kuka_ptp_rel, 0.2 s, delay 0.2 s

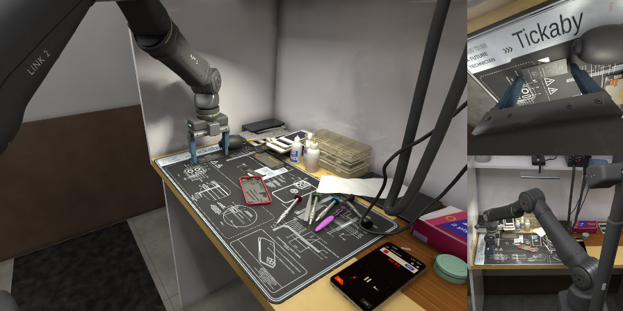R joints -40 65 56 0 59 132, 552 449 18, 0 0 -100, 100 -4 0, 96. Camera 204 -258 394, 47 77 -44, 85 -53 -2

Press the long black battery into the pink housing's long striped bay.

GRIP(56.2)
